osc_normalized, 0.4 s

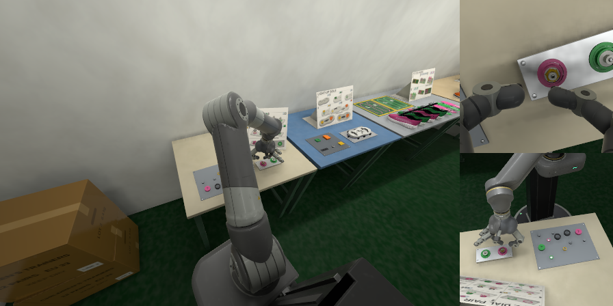R 487 -403 75, 15 -9 -98, -49 -87 0, 23, tips 0 -24 158, 30 125 157, 0 22 161, -30 124 157. Camera 11 114 777, 62 -37 -70, -52 -86 0

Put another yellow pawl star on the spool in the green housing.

[0.134, 0.479, 0.119, -0.202, -0.344, -0.109, 0.69, 0.000, 0.000, 0.000, 0.000, 0.000, 0.000, 0.000, 0.000, 0.000, 0.000, 0.000, 0.000]
